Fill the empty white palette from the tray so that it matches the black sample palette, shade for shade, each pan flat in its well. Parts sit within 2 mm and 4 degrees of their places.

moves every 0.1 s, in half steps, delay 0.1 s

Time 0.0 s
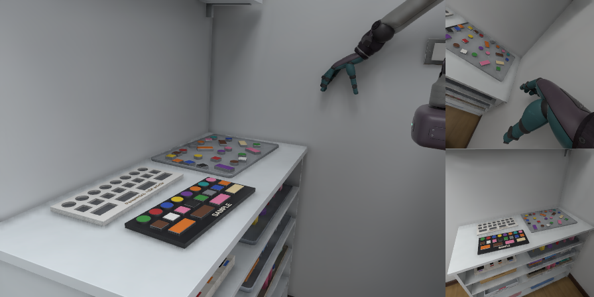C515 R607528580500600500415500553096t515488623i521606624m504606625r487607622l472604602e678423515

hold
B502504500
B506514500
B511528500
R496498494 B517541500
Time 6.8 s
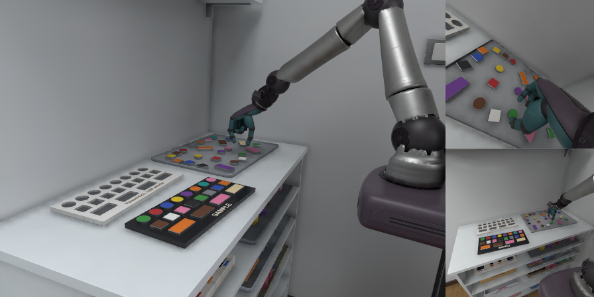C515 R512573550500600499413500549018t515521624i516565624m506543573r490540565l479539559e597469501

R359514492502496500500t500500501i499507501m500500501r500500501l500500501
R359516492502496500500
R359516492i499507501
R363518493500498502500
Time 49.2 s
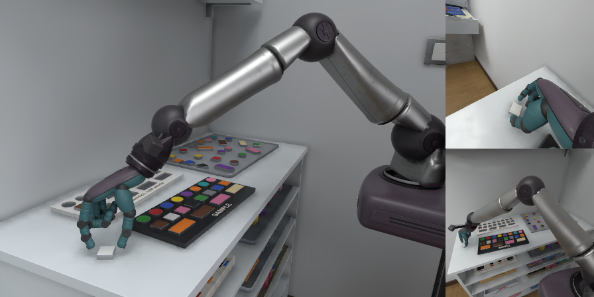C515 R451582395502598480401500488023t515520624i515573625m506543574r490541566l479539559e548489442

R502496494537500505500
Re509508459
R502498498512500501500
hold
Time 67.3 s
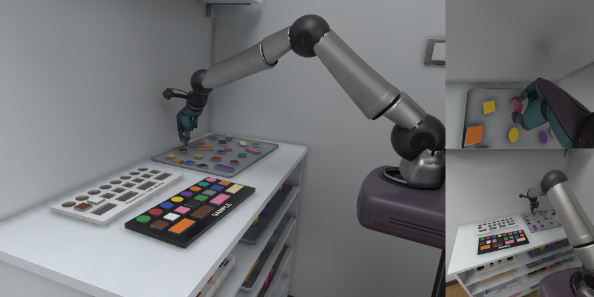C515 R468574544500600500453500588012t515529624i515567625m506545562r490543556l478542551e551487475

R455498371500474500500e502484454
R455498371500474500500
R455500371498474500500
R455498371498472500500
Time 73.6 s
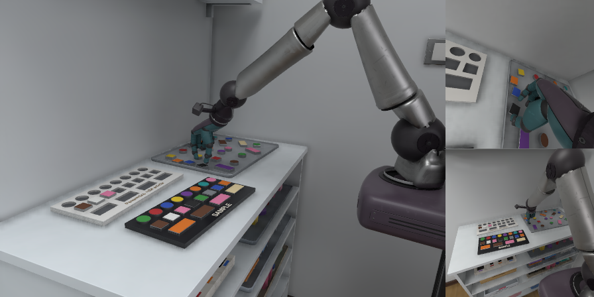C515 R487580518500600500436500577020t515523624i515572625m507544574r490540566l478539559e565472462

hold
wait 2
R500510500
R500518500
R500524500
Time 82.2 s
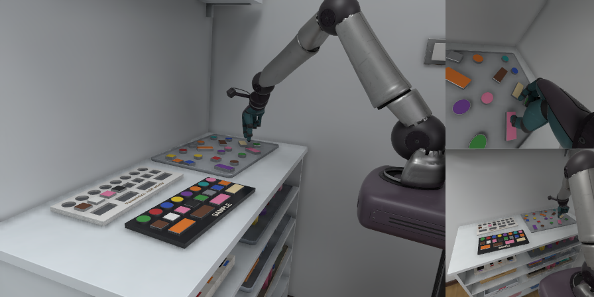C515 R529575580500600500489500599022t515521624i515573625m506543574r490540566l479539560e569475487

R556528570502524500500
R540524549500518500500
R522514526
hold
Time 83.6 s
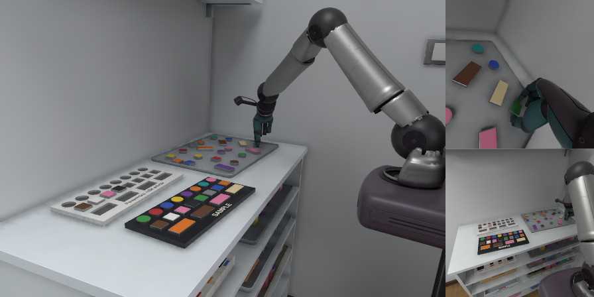C515 R537584591500600500502500600018t515524624i515570625m506543574r490540566l479539560e566482495

R502502500t500504500i500496500
hold
Rt500503500i500496500
Rt500499500i500501500
Rt501503499i501496499l500500499
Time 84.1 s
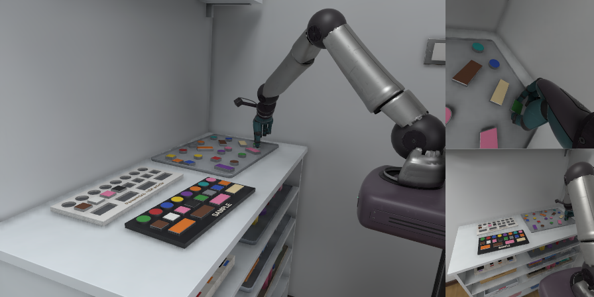C515 R537584591500600500502500600014t515526624i515568625m506543574r490540566l479539560e566482495

Rt501508498i501492498m500500497r500500497l500500497
Rt501511497i501489497
Rm500500497r500500497l501500497
Rm500500497r500500497l501501498
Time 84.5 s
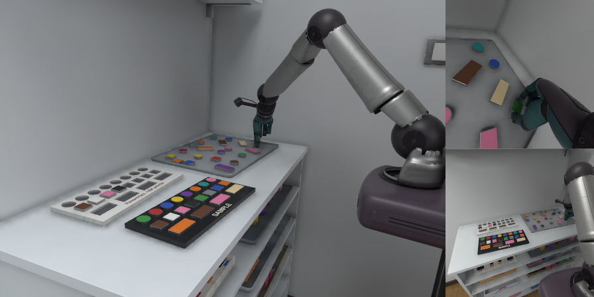C515 R537585591500600500502500600012t515528624i515566625m506543571r490540563l479539557e566482495

Rm500500497l501501498
R500498498m500500497r500500497l500500498
Rm500500497l500500498
Rm500500497r500501497l500500498
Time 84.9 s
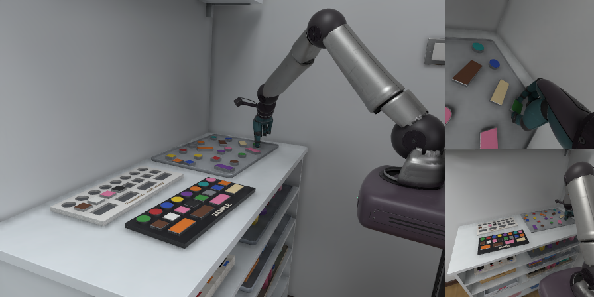C515 R537584591500600500502500600012t515528624i515566625m506543567r490540560l479540554e566482495

hold
Rm500500497r500501498l500501498
hold
hold
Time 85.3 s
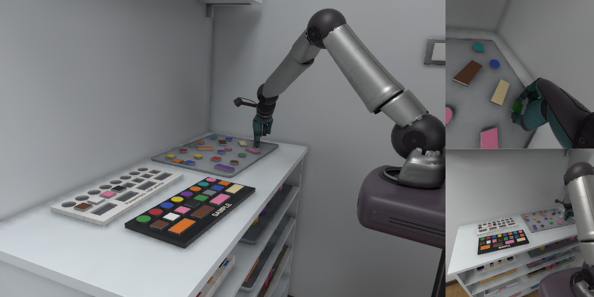C515 R537584591500600500502500600012t515528624i515566625m506543564r490541557l478541552e566482495

R502480498m500502499r500501499l500501499
R500462496500498500500
R486450479500492500500
R468454456500486500500t500509498r499501499
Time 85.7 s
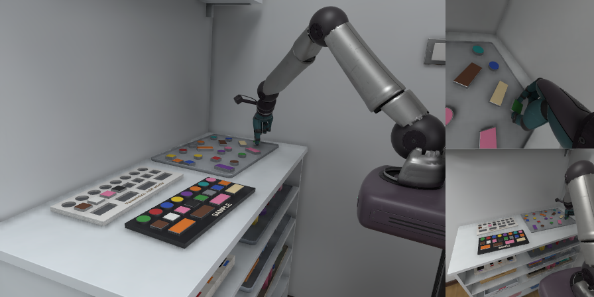C515 R536580590500600500501500600013t515528624i515566625m506545563r490542556l478542551e568480494

R444464426500478500500
R428472406500474500500
R417480392500470500500
R414488387500470500500
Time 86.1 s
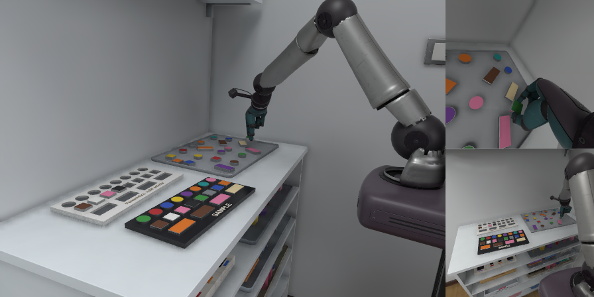C515 R525575576500600500487500599013t515528624i515566625m506545563r490543556l478542551e569474485

R412492387500468500500
R412496387500468500500
R412498387500470500500
R414500387500470500500
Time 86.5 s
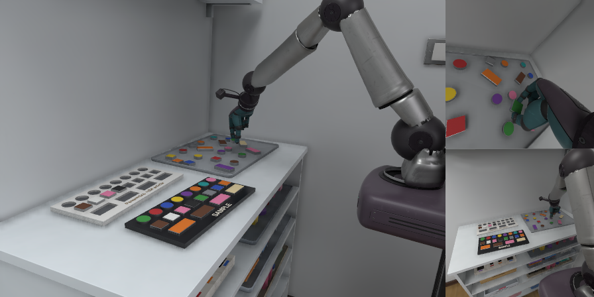C515 R510574557500600500469500595013t515528624i515566625m506545563r490543556l478542551e568472475

R412500387498470500500
R413498389498470500500
R413498389498470500500
R415498389500470502500
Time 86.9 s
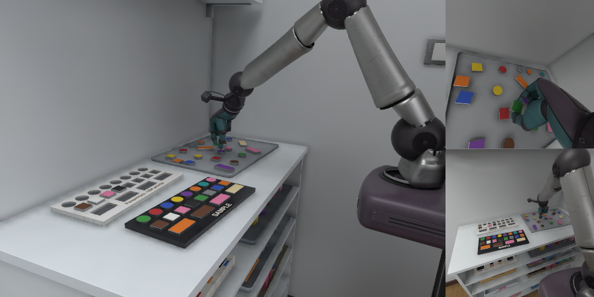C515 R495574538500600500453500588013t515528624i515566625m506545563r490543556l478542551e566471468

R414498387500468502500
R415498389500468502500
R415498389500470500500
R415500389498470500500
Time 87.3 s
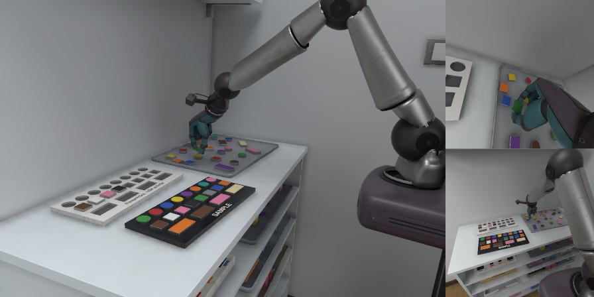C515 R480574519500600500438500578013t515528624i515566625m506545563r490543556l478542551e563473462

R415500389498470500500
R415498389498468502500
R415498389500470502500
R413498389500470502500e469528489
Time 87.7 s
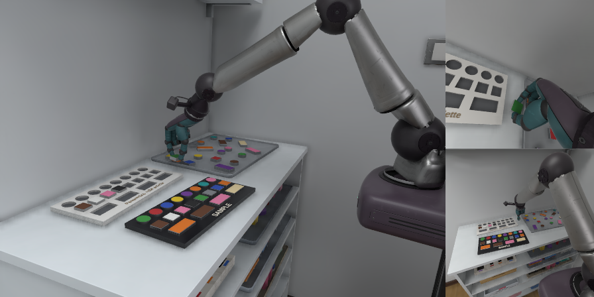C515 R465574500500600500425500566013t515528624i515566625m506545563r490543556l478542551e559476459

R413502389500470500500
R415508391500468500500
R421516398500468500500
R432522407500470502500
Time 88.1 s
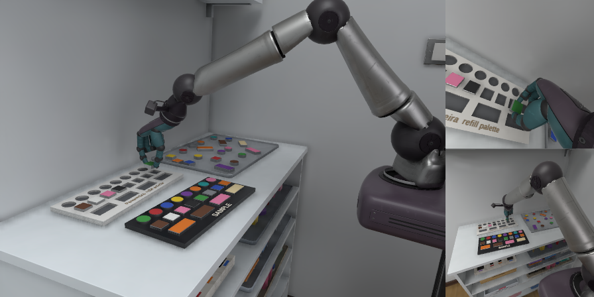C515 R450575482501600500414500551013t515528624i515566625m506545563r490543556l478542551e553482457

R448522430498476502500
R464518451498482502500
R482510473
R493504489
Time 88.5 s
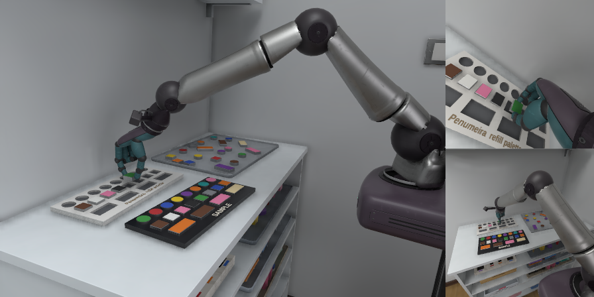C515 R442579471500600500408500540013t515528624i515566625m506545563r490543556l478542551e548487457

R500500498500498500500
hold
hold
hold
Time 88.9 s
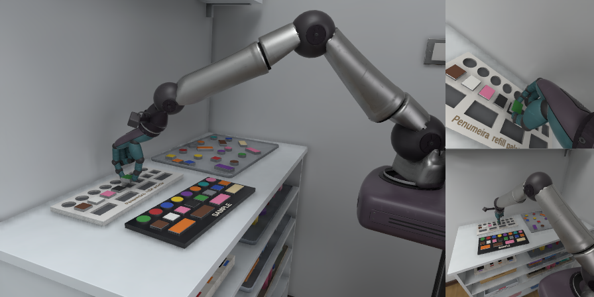C515 R442579471500600500408500539013t515528624i515566625m506545563r490543556l478542551e548488457

R504504502500502502500
R504512502
R504516502
R502514502500502500500t500507499i501493499
R502508502t500502500i500498500
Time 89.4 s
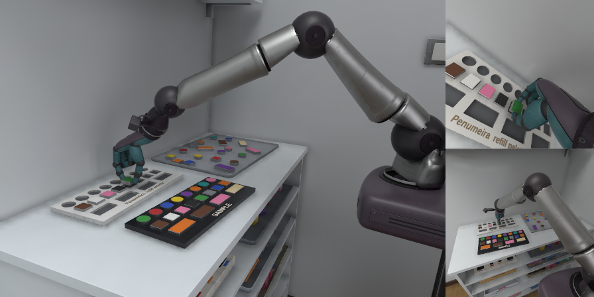C515 R442582471500600500409500540013t515528624i515566625m506545563r490543556l478542551e547489457

R502504500t500499500i500501500
Rt500498500i500502500
hold
hold
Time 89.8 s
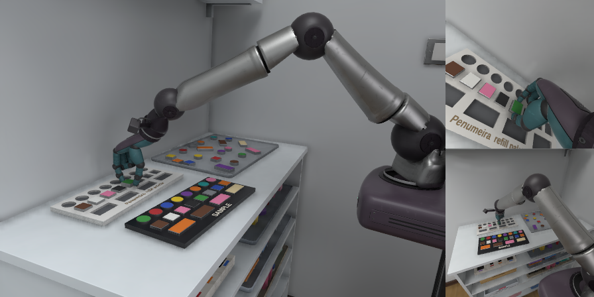C515 R442582471500600500409500541016t514526624i515568625m506545563r490543556l478542551e547489456

hold
hold
R504486500
R504476502
R504474502t500499500m500499502r500499501l500499501
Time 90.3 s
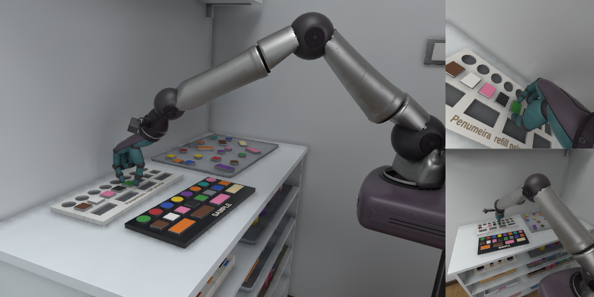C515 R442581471500600500409500541016t514525624i515568625m506545563r490543556l478542551e547488456

R504482502t501498500i500501500m500499505r501497503
R502492500i500502500m500500506r500498506l501498505
Rm500500506l501499503
Rt500499500m500501504r500500503l501499506
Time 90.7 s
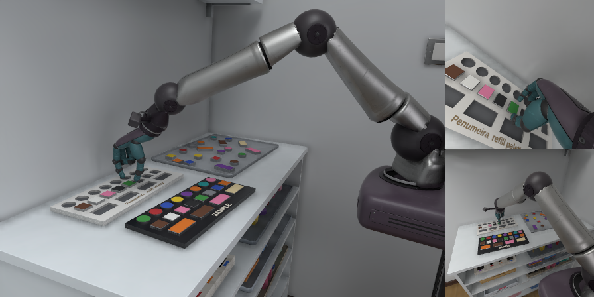C515 R442579471500600500409500541019t515524624i515570625m506544569r490540561l478540555e548487457

Rm500500502r500500502
Rm500500502r500500502l500499504
Rr500500502l500500502
Rm500500502r500500502
Rr500500502
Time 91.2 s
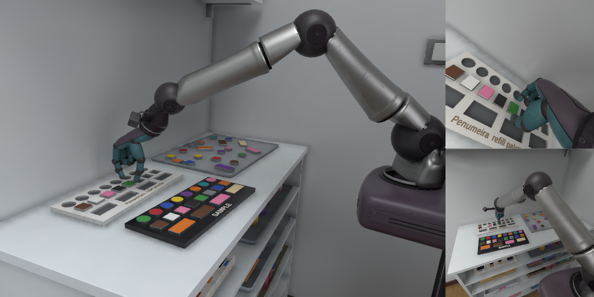C515 R442579471500600500409500541019t515523624i515571625m507544572r490540565l478539560e548487457

R504498502m500500502
hold
Rm500499501
R502496502
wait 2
R512486523500506500500
R524476546500514500500t500498500i500502500
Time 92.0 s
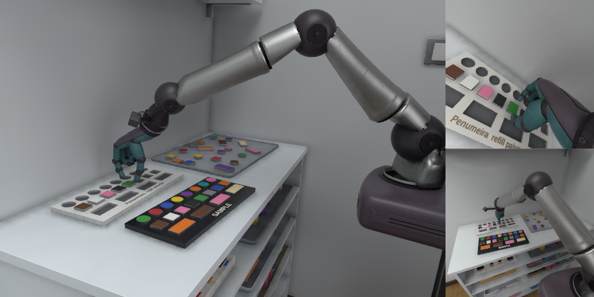C515 R442579472500600500409500541019t515523624i515571625m507543574r490540566l478539560e548487457

R539470581500524500500
R549474602500528500500
R556482618500532500500
R558488620500532500500
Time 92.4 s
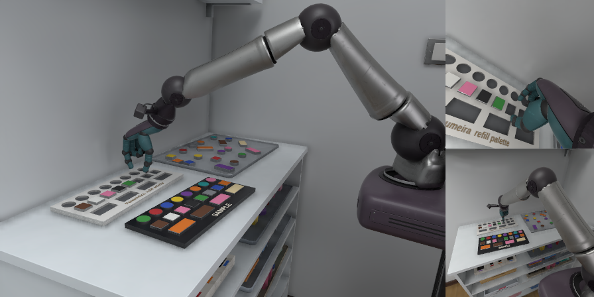C515 R448575485500600500415500552021t515521624i515572625m507543574r490540566l478539560e552483459

R558494622500532500500
R556496622500532500500
R558498622500532500500
R558498620500532500500
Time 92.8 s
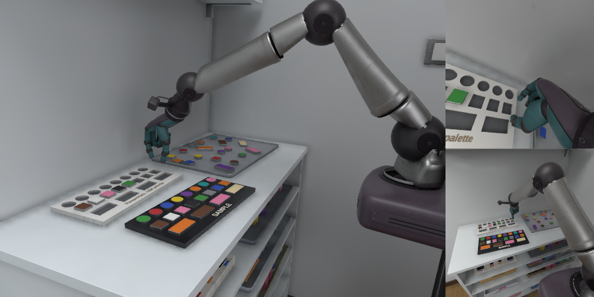C515 R457574505500600500426500567021t515521624i515572625m507543574r490540566l478539560e554481464

R558498622500532500500
R556498620500530500500
R556498622500532500500
R558498622502532500500
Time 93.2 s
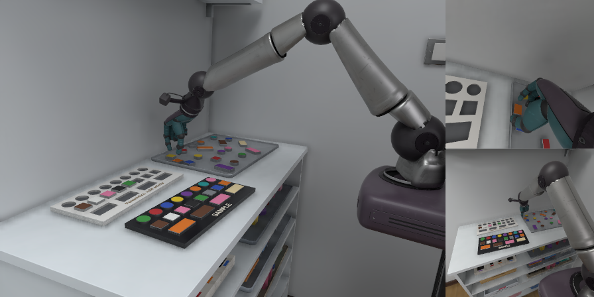C515 R467574526500600499440500580021t515521624i515572625m507543574r490540566l478539560e555481469

R558498622502532500500
R558500620500530500500
R558504622500532500500e496520552
R556508620500532500500
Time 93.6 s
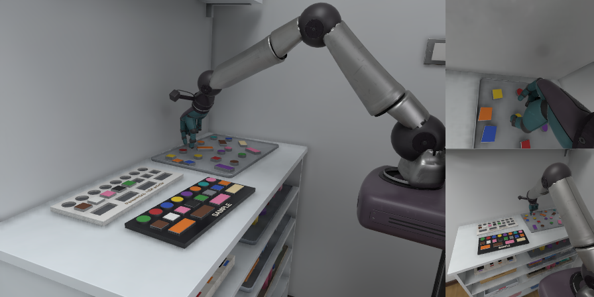C515 R476574546500600500456500590021t515521624i515572625m507543574r490540566l478539560e555483476

R553518612500532500500
R546526599500530500500
R536526575502526500500
R527522554502520500500
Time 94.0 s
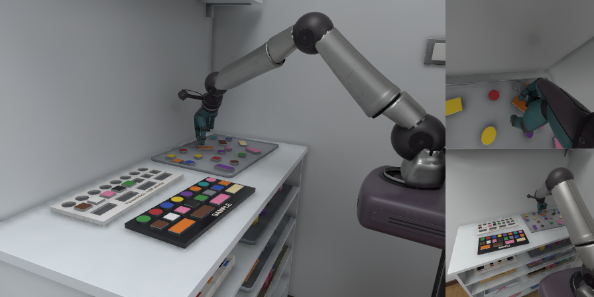C515 R485577564500600499473501596021t515521624i515573625m507543574r490540566l478539560e553488484

R516514529
hold
hold
hold
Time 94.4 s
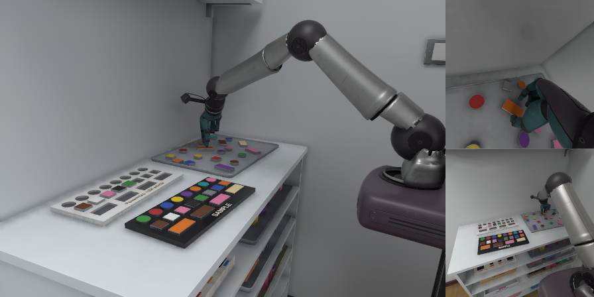C515 R487580570500600500479500598021t515521624i515573625m507543574r490540566l478539560e552490485

hold
R500510498
R500520498
R500524498
R502520500t500505500i500496500
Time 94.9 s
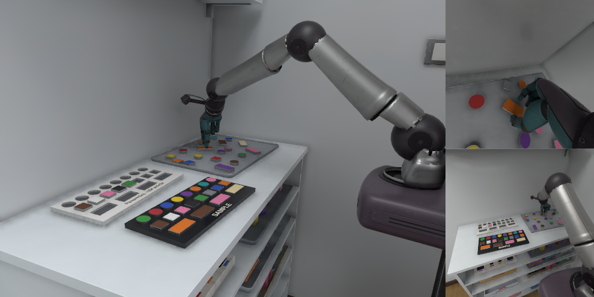C515 R487582570500600500479500598021t515521624i515573625m507543574r490540566l478539560e551492485

R502512500
Ri500496500
R502502500t500503500i500496500
Rt500503500i500496500
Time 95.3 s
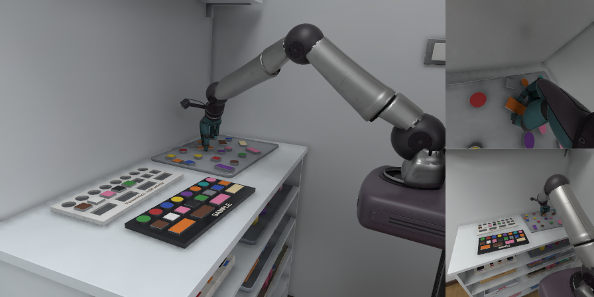C515 R487584570500600500479500598014t515526624i515568625m507543574r490540566l478539560e550492485

Rt500503500i500496500
Rt500501500i500498500
Rt501505498i501494498m500500498r500500499l501500498
Rt501510497i502489497m500500497r500500497
Rm500500497l501500497
Rt501511498m500500497r500500497
R502488500m500500497r500500497l501500498
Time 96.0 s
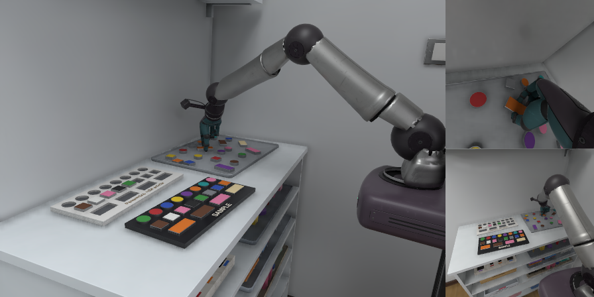C515 R487584570500600500479500598012t515527624i516566625m507543571r490540563l479539557e550492486

R502472500m500500497l500500498
R497456488500498500500m500500497r500500497l500500498
R489452467500492500500
R478458434500486500500m500500497r500501497l500501498
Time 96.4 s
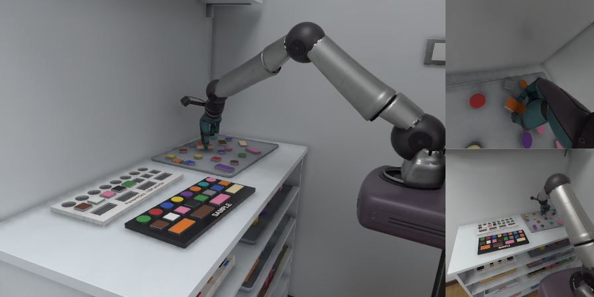C515 R487580569500600500479500598012t515528624i516566625m507543567r490540560l479539555e552490484

R468466404500480500500
R460476385500476500500
R458484377500476500500m500501498r500501499l500501498
R456490375500476500500
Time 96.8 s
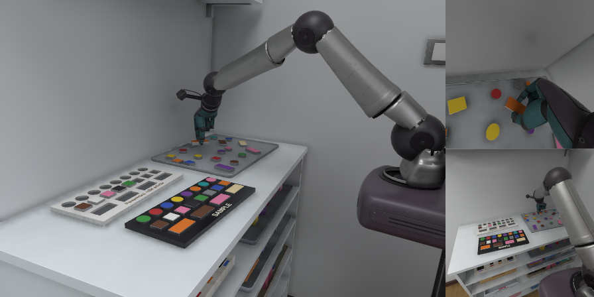C515 R481575553500600500468500595012t515528624i516566625m507543565r490541558l478541553e554483475

R455494373498476500500
R455496373498474500500m500501499r499501499l500501499
R457498373498474500500
R458498375500476500500
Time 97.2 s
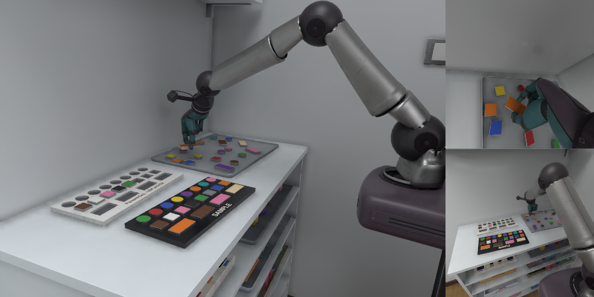C515 R473574532500600500454500589012t515528624i516566625m507545563r490542556l478542551e555480465

R458498375500476500500
R456498375500476500500
R458500375500474500500
R457500373498474500500
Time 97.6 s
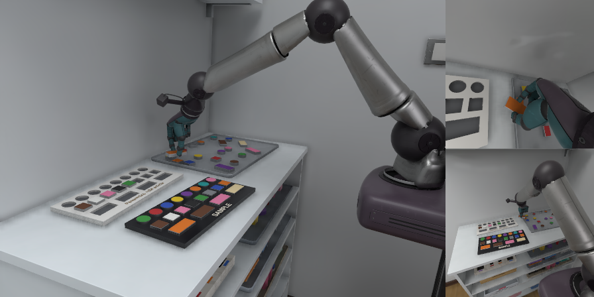C515 R465574511500600500442500581013t515528624i516566625m507545563r490542556l478542551e555480457

R457498373498474500500
R456498375498476500500
R456498375500476500500
R455498373500476500500e489512469
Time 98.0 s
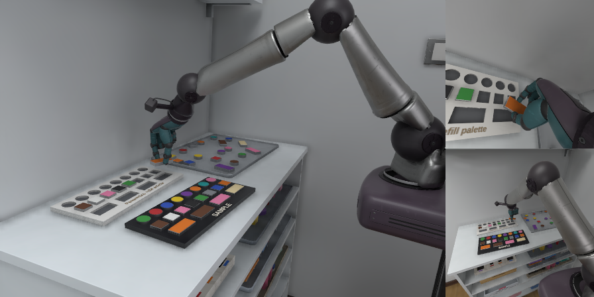C515 R457574489500600500431500572013t515528624i516566625m507545563r490542556l478542551e554481450

R458498375500474502500e490514471
R458498375500474502500
R458498375500476502500
R455498373500476500500
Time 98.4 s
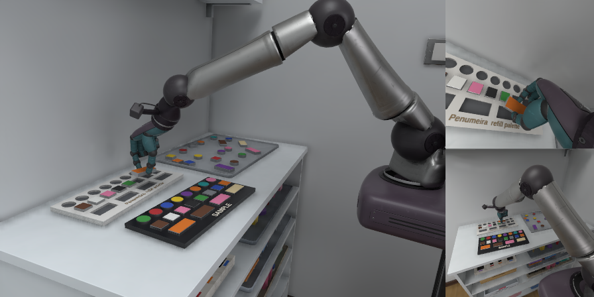C515 R449574468500600500421500561013t515528624i516566625m507545563r490542556l478542551e552483445

R458504375500476500500
R458510379498474500500
R463520391498474500500
R471522410498478502500
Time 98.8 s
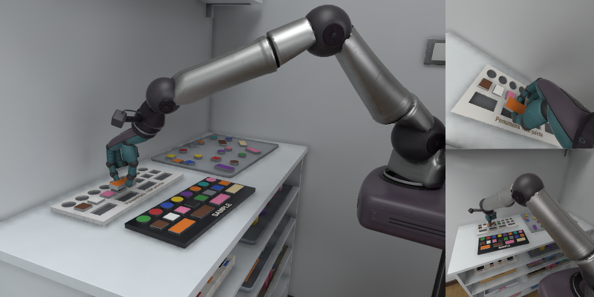C515 R442575447500600500413500549013t515528624i516566625m507545563r490542556l478542551e548489440

R478522434500482502500
R486514457500488502500
R494506478
hold
